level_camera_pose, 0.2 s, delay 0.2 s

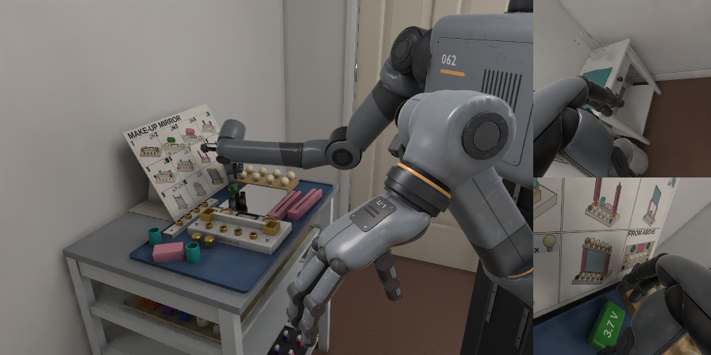R -139 518 1234, 0 100 0, -6 0 100, 70, tips 17 4 124, 27 90 125, 6 90 125, -13 40 67. L 79 303 354, 0 100 0, 96 0 28, 96, tips 17 13 122, 29 -106 123, 6 -107 125, -18 -107 121. Camera 1346, -2 38 92, 100 4 0
R465630559500600500494500600070t500500500i500500500m500500500r500500500 L520576339500600500596500528096t500500500i500500500m500500500r500500500

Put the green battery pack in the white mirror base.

R465635558500600500493500600048t500512500i499487500m500488500
